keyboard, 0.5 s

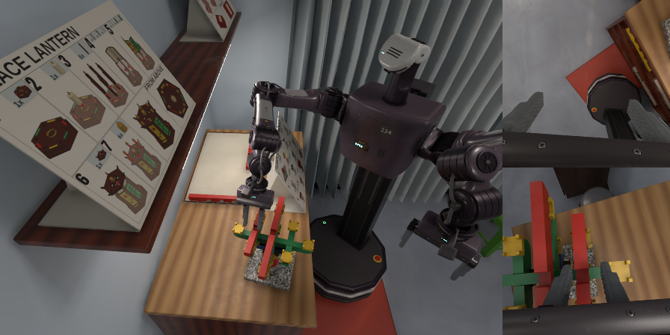R -18 746 511, -12 90 -41, -96 0 29, 36. L 413 628 323, -1 100 -1, -70 0 71, 110. Base. Camera 1806, -2 69 72, 100 3 0

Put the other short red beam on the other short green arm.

R> a26 w111 q2 x3 L> w1
